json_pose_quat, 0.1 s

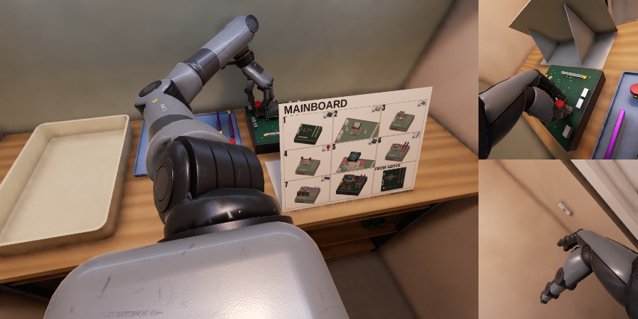R 512 -296 406, 79 61 -4, 61 -79 8, 96, tips 17 -13 122, 29 106 123, 6 107 125, -18 107 121. L 256 714 120, 0 1 -100, -82 57 1, 14, tips 21 -31 124, 25 -62 124, 6 -62 125, -14 -43 56. Head 79 49. Camera 64 76 579, 13 64 -75, 98 -19 0
{"right": {"position": [0.512, -0.296, 0.406], "rotation": [0.199, -0.674, -0.260, -0.663], "gripper": 0.096, "thumb": [0.017, -0.013, 0.122], "index": [0.029, 0.106, 0.123], "middle": [0.006, 0.107, 0.125], "ring": [-0.018, 0.107, 0.121]}, "left": {"position": [0.256, 0.714, 0.120], "rotation": [0.001, -0.464, 0.886, 0.006], "gripper": 0.014, "thumb": [0.021, -0.031, 0.124], "index": [0.025, -0.062, 0.124], "middle": [0.006, -0.062, 0.125], "ring": [-0.014, -0.043, 0.056]}, "head": [1.377, 0.855]}

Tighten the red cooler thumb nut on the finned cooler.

{"right": {"position": [0.513, -0.296, 0.405], "rotation": [0.198, -0.674, -0.259, -0.663]}, "left": {"position": [0.260, 0.713, 0.120], "rotation": [-0.001, -0.456, 0.890, 0.003], "gripper": 0.012, "thumb": [0.021, -0.030, 0.124], "index": [0.025, -0.063, 0.124], "middle": [0.006, -0.063, 0.125], "ring": [-0.013, -0.043, 0.056]}, "head": [1.374, 0.856]}
